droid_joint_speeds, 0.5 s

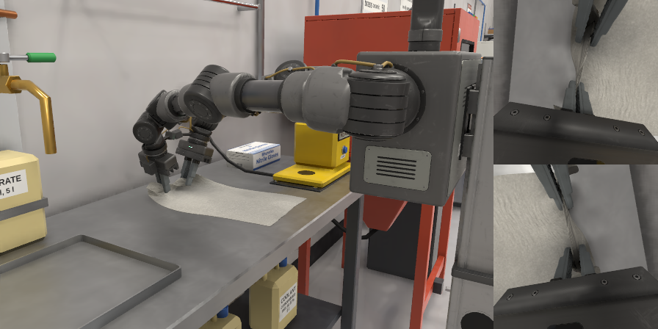R joints 94 -5 -133 34 -38 43 65, 734 -41 28, 13 34 -93, 99 -4 12, 15. L joints 93 -6 -139 30 -34 50 63, 738 50 28, 10 -35 -93, -99 4 -12, 4. Torso joints 745. Camera -139 979 405, 52 -82 -24, -85 -53 0

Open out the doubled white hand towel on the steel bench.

[-0.01, -0.02, -0.02, -0.04, 0.01, 0.02, 0.00, 0.86, -0.01, 0.00, 0.00, -0.01, 0.01, -0.01, 0.00, 0.94, 0.000]
